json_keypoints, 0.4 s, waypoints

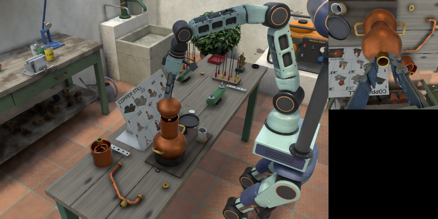R 477 256 1151, 19 5 -98, -26 97 0, 26. Base. Camera -81 1141 1787, 45 -69 -57, -84 -54 -2
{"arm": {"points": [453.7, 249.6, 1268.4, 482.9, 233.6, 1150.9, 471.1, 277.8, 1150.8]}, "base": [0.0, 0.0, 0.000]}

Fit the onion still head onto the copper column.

{"arm": {"points": [451.8, 249.1, 1265.2, 479.7, 238.5, 1147.6, 470.8, 271.9, 1147.6]}, "base": [0.2, -0.3, 0.000]}
